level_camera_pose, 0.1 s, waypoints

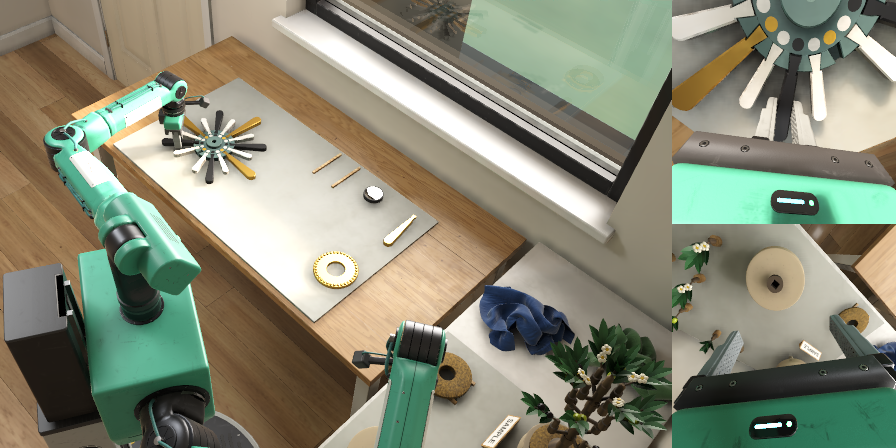R 199 1207 619, 1 100 1, -8 -1 100, 110. L -387 1510 1626, 1 100 1, 1 1 -100, 18. Base. Camera 2317, 5 75 66, 100 -6 0
R550802405501600501492499600110 L403877656501600501501501400018 B500500500

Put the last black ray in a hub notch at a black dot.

R550802404501600502491499600110 L403879656501600501501501400008 B500499500
